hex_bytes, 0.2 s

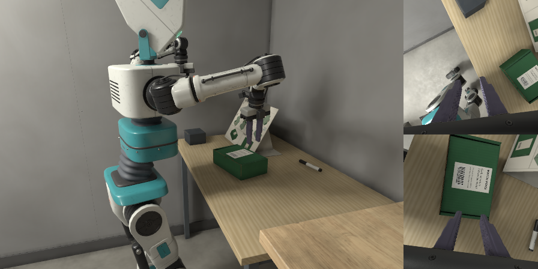R 228 386 1151, 1 98 18, 87 -10 48, 40. L -103 214 1368, 0 100 0, 100 0 -4, 40. Base. Camera 1342, -1 29 96, 100 2 0

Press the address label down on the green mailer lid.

5F88DD7417B586E7DFAFF800800800800800800AFB800800800
